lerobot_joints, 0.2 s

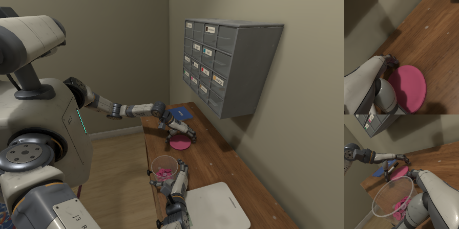R joints 71 56 -120 97 -150 -35 -78, 363 -46 46, -35 87 -35, 91 40 8, 96, tips 16 -24 116, 21 118 117, 4 119 118, -13 119 114, -28 115 94. L joints 27 33 -34 106 29 -72 24, 488 136 12, 2 -1 -100, -97 25 -3, 96, tips 15 26 115, 21 -119 116, 4 -120 117, -13 -120 113, -28 -116 94. Torso joints 537. Camera 272 -451 592, 23 80 -55, 96 -28 0
{"right_j1.pos": 70.5, "right_j2.pos": 56.1, "right_j3.pos": -119.6, "right_j4.pos": 97.3, "right_j5.pos": -150.4, "right_j6.pos": -34.5, "right_j7.pos": -78.1, "right_grip.pos": 100, "right_thumb_x.pos": 15.5, "right_thumb_y.pos": -23.9, "right_thumb_z.pos": 116.4, "right_index_x.pos": 20.8, "right_index_y.pos": 117.5, "right_index_z.pos": 116.8, "right_middle_x.pos": 3.9, "right_middle_y.pos": 118.7, "right_middle_z.pos": 118.2, "right_ring_x.pos": -12.6, "right_ring_y.pos": 119.0, "right_ring_z.pos": 114.3, "right_little_x.pos": -27.9, "right_little_y.pos": 115.2, "right_little_z.pos": 94.0, "left_j1.pos": 27.1, "left_j2.pos": 33.5, "left_j3.pos": -33.5, "left_j4.pos": 105.5, "left_j5.pos": 29.0, "left_j6.pos": -72.1, "left_j7.pos": 23.8, "left_grip.pos": 100, "left_thumb_x.pos": 15.2, "left_thumb_y.pos": 25.6, "left_thumb_z.pos": 115.3, "left_index_x.pos": 21.0, "left_index_y.pos": -119.4, "left_index_z.pos": 115.9, "left_middle_x.pos": 3.9, "left_middle_y.pos": -120.0, "left_middle_z.pos": 116.9, "left_ring_x.pos": -12.5, "left_ring_y.pos": -120.5, "left_ring_z.pos": 113.4, "left_little_x.pos": -27.8, "left_little_y.pos": -115.6, "left_little_z.pos": 93.7, "t1.pos": 537.3}

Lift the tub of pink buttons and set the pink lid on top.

{"right_j1.pos": 70.6, "right_j2.pos": 56.1, "right_j3.pos": -119.6, "right_j4.pos": 97.3, "right_j5.pos": -150.5, "right_j6.pos": -34.5, "right_j7.pos": -78.1, "right_grip.pos": 100, "right_thumb_x.pos": 15.5, "right_thumb_y.pos": -24.2, "right_thumb_z.pos": 116.3, "right_index_x.pos": 20.8, "right_index_y.pos": 117.7, "right_index_z.pos": 116.7, "right_middle_x.pos": 3.9, "right_middle_y.pos": 118.6, "right_middle_z.pos": 118.2, "right_ring_x.pos": -12.6, "right_ring_y.pos": 118.7, "right_ring_z.pos": 114.7, "right_little_x.pos": -28.0, "right_little_y.pos": 115.5, "right_little_z.pos": 93.8, "left_j1.pos": 26.5, "left_j2.pos": 33.5, "left_j3.pos": -33.6, "left_j4.pos": 105.1, "left_j5.pos": 28.8, "left_j6.pos": -71.2, "left_j7.pos": 23.6, "left_grip.pos": 100, "left_thumb_x.pos": 15.3, "left_thumb_y.pos": 26.1, "left_thumb_z.pos": 114.5, "left_index_x.pos": 20.9, "left_index_y.pos": -119.3, "left_index_z.pos": 115.9, "left_middle_x.pos": 3.9, "left_middle_y.pos": -120.6, "left_middle_z.pos": 116.8, "left_ring_x.pos": -12.6, "left_ring_y.pos": -120.4, "left_ring_z.pos": 113.4, "left_little_x.pos": -28.0, "left_little_y.pos": -116.8, "left_little_z.pos": 92.5, "t1.pos": 537.3}
